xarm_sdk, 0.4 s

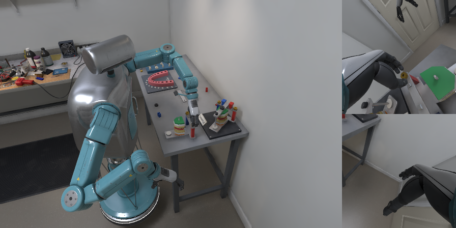R 317 -395 112, -9 0 -100, 100 0 -9, 96, tips 15 -12 123, 21 106 124, 4 106 125. L 480 -11 129, 1 1 -100, -20 98 1, 27, tips 15 -26 124, 24 -68 125, 6 -68 125. Base. Camera 343 -911 963, 1 76 -65, 100 -5 -4
right.set_servo_cartesian([317.5, -395.2, 111.8, -175.0, -0.1, 90.1])
right.set_gripper_position(850)
right.move_thumb(15.0, -12.0, 123.1)
right.move_index(21.2, 105.6, 124.3)
right.move_middle(4.0, 106.3, 125.3)
left.set_servo_cartesian([479.6, -11.5, 129.1, 179.5, 0.5, -168.7])
left.set_gripper_position(237)
left.move_thumb(14.9, -25.9, 124.2)
left.move_index(23.8, -67.8, 125.4)
left.move_middle(6.5, -67.6, 124.8)
base.move(0.0, 0.0, 0.0)

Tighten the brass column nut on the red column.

right.set_servo_cartesian([317.7, -394.9, 111.5, -174.9, -0.1, 90.1])
left.set_servo_cartesian([478.0, -11.9, 129.1, 179.6, -0.1, -135.7])
left.set_gripper_position(238)
left.move_thumb(14.3, -26.0, 124.3)
left.move_index(23.7, -67.1, 125.3)
base.move(0.0, -0.1, 0.0)
